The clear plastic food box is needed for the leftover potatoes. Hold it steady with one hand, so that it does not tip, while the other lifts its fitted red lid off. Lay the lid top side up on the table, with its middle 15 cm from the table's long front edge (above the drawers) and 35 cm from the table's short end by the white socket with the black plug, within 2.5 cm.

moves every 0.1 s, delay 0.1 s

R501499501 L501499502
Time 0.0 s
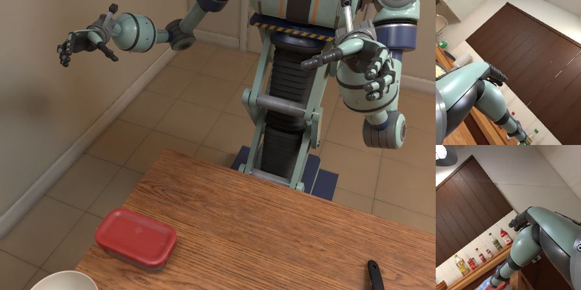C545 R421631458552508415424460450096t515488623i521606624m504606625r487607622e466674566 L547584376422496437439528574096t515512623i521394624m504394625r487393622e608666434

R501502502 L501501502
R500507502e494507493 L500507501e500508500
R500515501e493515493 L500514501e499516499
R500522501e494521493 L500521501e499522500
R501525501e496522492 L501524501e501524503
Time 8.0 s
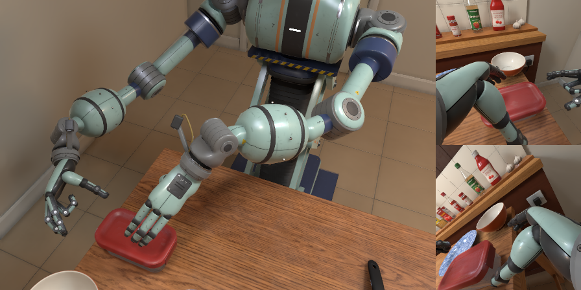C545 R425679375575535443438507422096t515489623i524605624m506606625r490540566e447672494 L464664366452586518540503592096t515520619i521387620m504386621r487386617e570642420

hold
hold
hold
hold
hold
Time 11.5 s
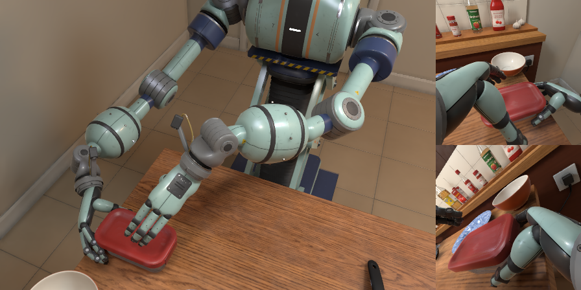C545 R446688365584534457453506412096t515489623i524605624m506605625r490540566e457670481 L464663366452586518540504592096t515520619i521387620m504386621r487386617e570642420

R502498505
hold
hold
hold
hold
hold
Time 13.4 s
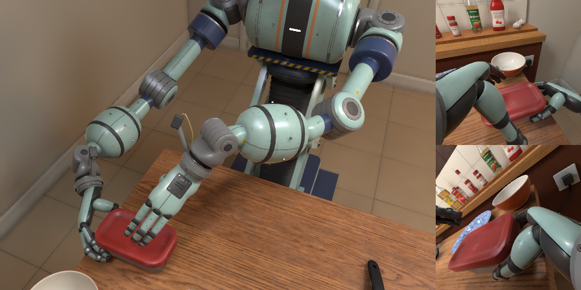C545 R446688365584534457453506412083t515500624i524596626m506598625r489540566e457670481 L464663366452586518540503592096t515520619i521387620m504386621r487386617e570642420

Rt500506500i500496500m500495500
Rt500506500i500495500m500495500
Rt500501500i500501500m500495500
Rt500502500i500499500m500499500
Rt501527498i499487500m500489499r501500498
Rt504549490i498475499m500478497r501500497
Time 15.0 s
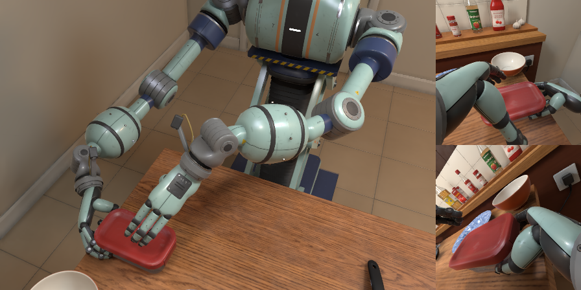C545 R446688365584534457453506412070t515507625i524591625m506592625r490541558e457670482 L464664366452586518539503592096t515520619i521387620m504386621r487386617e570642420

R511498512r500501499 L496508506e488491507
R512498513 L495511505e485493509
R512498512 L494515506e483495511
R509498510r500501499 L495515506e483498512
R507498507 L497513506e483499511
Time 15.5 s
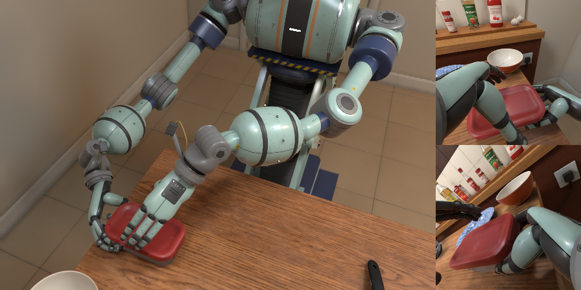C545 R452688370584534457452506412070t515507625i524591625m506592625r490542557e456679490 L460671367452586518540503592096t515520619i521387620m504386621r487386617e567640422

R504498505500500500500 L499512507e484499510
L500508506e484498509
L501507506e485500510
Re502493490 L501507506500500500500e485501511
L501505506e486499510
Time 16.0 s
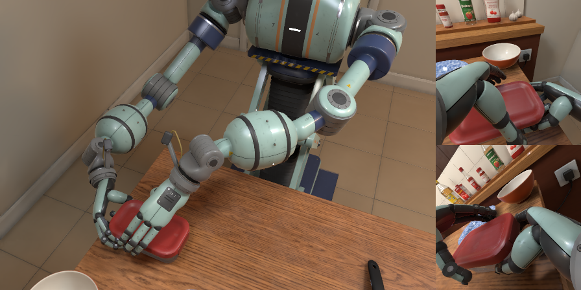C545 R453688371584534457452506412070t515507625i524591625m506592625r490543556e455679492 L457677368452586518540503592096t515520619i521387620m504386621r487386617e565640423

L503503505
R501498502 L503499505
hold
hold
Lt500499500i500501500
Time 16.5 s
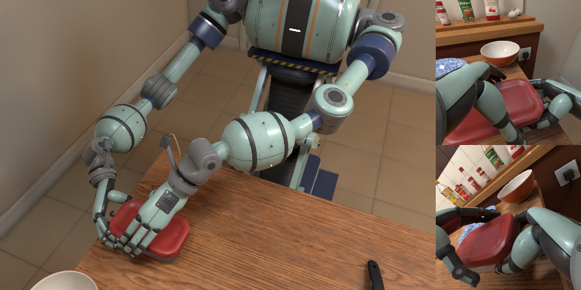C545 R453688371584534457452506412070t515507625i524591625m506592625r490543556e455680492 L457679368452586518540503592096t515519619i521387620m504386621r487386617e564640424

Lt500496502i500504502m500504502r500504502
Lt500495503i500505503m500505503r500505503
Lm500505503
Lt500496502i500505502m500505502r500504502
Lt500496502i500505503m500505502r500505502
Lt500496502m500505501
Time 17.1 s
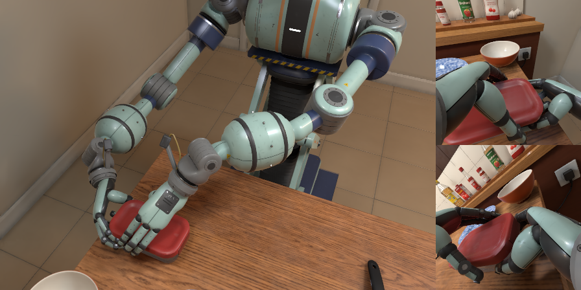C545 R453688371584534457452506412070t515507625i524591625m506592625r490543556e455680492 L457679368452586518540503592096t515513622i521394624m504394625r488393621e564640424

Lt500496501i500497499m500504500r500504501
Lt500501500i500497499m500505500r500505500
Lt500501500m500505500r500499500
Lt500487503i500507502r500501500
Lt501460504i499521505m500510501r500504501
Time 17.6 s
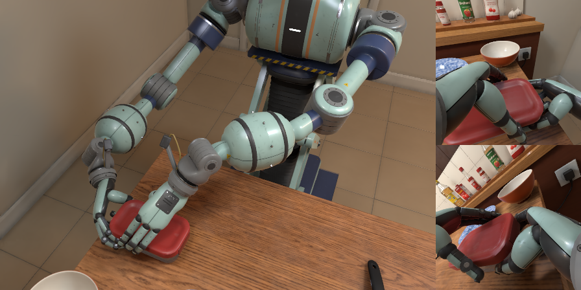C545 R453688371584534457452506412070t515507625i524591625m506592625r490543556e455680492 L457679368452586518540503592096t515514622i521393624m504398625r488395622e564640424

Lt502438498i499532504m500516500r500508502
Lt502437495i499533503m501520500r500509502
Li499534503m501522500r500511502
Lt501444494i499534503m501522500
Rt507559478 Lt500443494
hold
R501500503 L504498504
R501501503 L504496504
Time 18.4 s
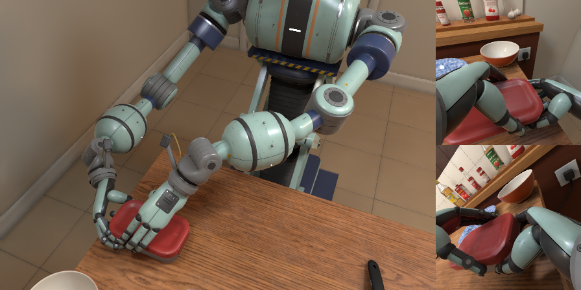C545 R453688371584534457453506412070t515507625i524591625m506592625r490543556e455680491 L457679368452586518540503592093t517505625i521397624m503398626r487398622e564640423

R501503502 L504494504e489494507
R501504502 L504491504
R501505503 L504488504t499443494r501510501
L504487504
L505489505
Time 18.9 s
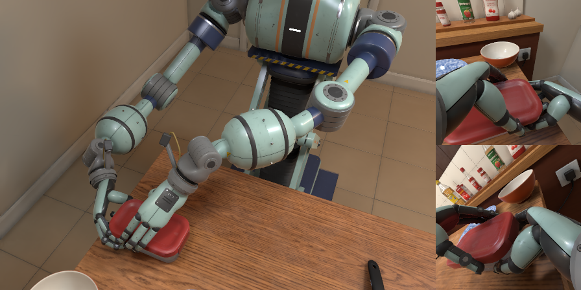C545 R453689371584534457453505412070t517507624i525591625m507591625r490543556e455680491 L457675368452586518540503592093t516505625i521397624m503398626r487399622e565636423

L504490505t499443494m502522499r501511502
L503489504
L503488504
L504487504
L504486504
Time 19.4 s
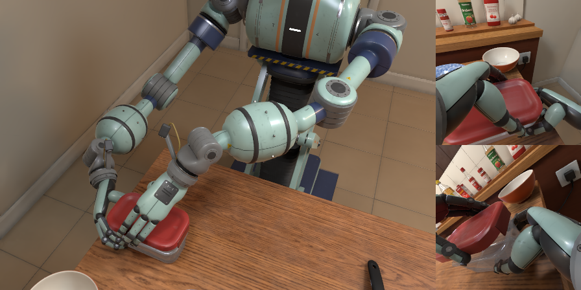C545 R453689371584534457453505412070t517507624i525591625m507591625r490543556e455680491 L457670368452586518540503592093t516505625i521397624m503398626r487399621e565633423

L503489504
hold
Lt498443494i499533503m502522499
hold
hold
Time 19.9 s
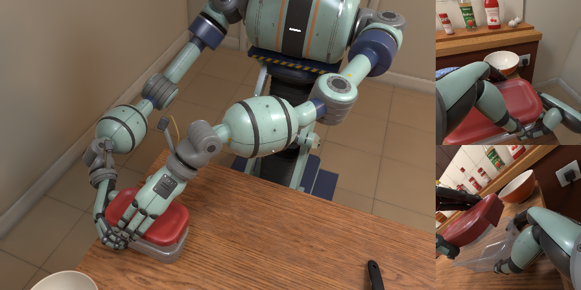C545 R453689371584534457453505412070t517507624i525591625m507591625r490543556e455680491 L457667368452586518540503592093t515505625i521397624m503398626r487399621e564632423

hold
hold
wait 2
R500503503t502544490i497476499m499478497 L509495504
R500501503t500514500i499493501m500493500 L516491504
R500500503t500499500i500501500m500500501 L526491504
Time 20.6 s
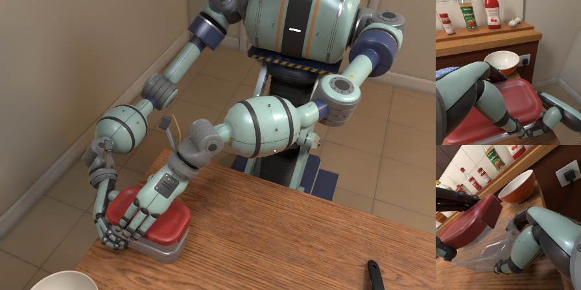C545 R453688371584534457453505412071t516506625i524592625m507592625r490543556e455680491 L460665368452586518540503592093t515505625i521397624m503398626r487398621e569632420

R500499503m500501500e504493488 L533495505499500501500e532501482
Rt501500500i500501500e503492489 L539499505t498444495m503522500r501512502
Ri500501500m500501500 L545504506499500500500
R500498502t501499500i500503500m500503500 L550510507498500500500
Rt500497499i500506500m500507500r500499502 L552513507
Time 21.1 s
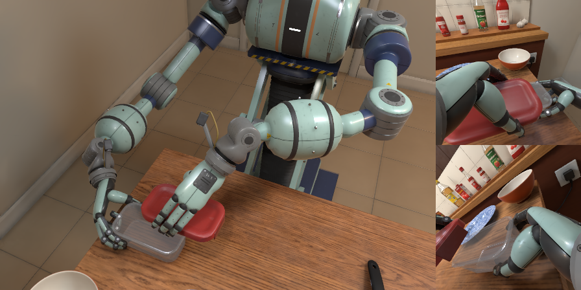C545 R453688371584534457453506412076t516503624i525594625m507594626r490543556e455680492 L478665370451586515539506592093t514505625i521397624m504398626r488398621e590631411

R498497503t499494499i499508500m500509499r500498507 L552513507499501501500
R491497507t499491500i499508500m500510500r500499507 L552512507499501501500e547511497
R482496511t499491500i499506499r500499506 L552513507499500501500e548510501
R471493517t499492500r500500506 L552513507498500500500e546510504
R465487521t500494499r500499506 L548516507e539511506
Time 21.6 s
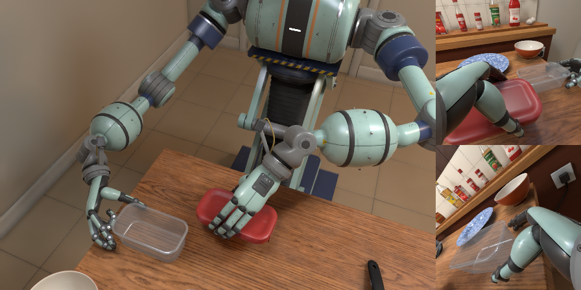C545 R445687375584534457452506412096t515491624i524606624m507606626r490541565e452678493 L510673373449585512539511592093t514505625i521397624m504398626r488398621e627638408

R466478525t500496499r500500502 L538523506499501500500e530514507
R470470525r500500499 L526526505
R475471523 L513527503500500500500
R482476519 L504522502
R489483513 L500516502
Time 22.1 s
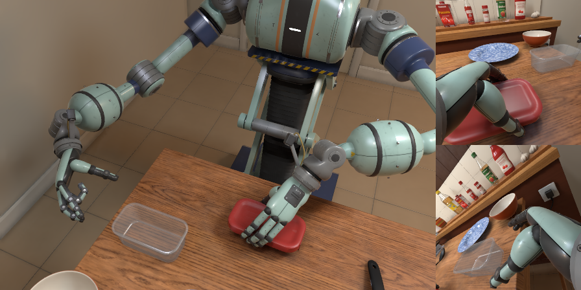C545 R429674386584534457452507412096t515487623i524606624m507607626r490540566e443672499 L522687375449585511539512591093t514505625i521397624m504398626r488398621e638645412

R494490508 L500510502
R498495505
Lt499444495i499532503r500513502
L500504501
hold
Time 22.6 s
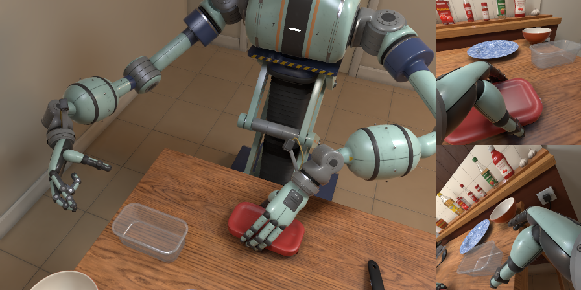C545 R427672388584534457452507412096t515487623i524606624m507607626r490540566e442671500 L522688375449585511539512591093t515505625i522397624m504398626r488399621e638646412

hold
hold
R502500501
hold
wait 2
Lt499466501i499519503m501513500r500508502
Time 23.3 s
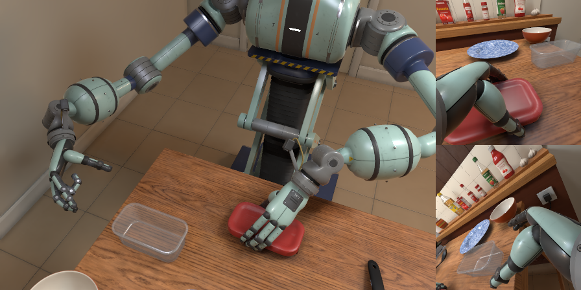C545 R427672388584534457452506412096t515487623i524606624m507607626r490540566e442671500 L522688375449585511539512591093t515505625i522397624m504398626r488399621e638646412

Lt500494501i500503501m500502500r500501500
Lt499500500i500499500m500499500r500499500
Lt499500500
Li500500501m500499500r500499500
L500502502t499499500i500500501m500499500
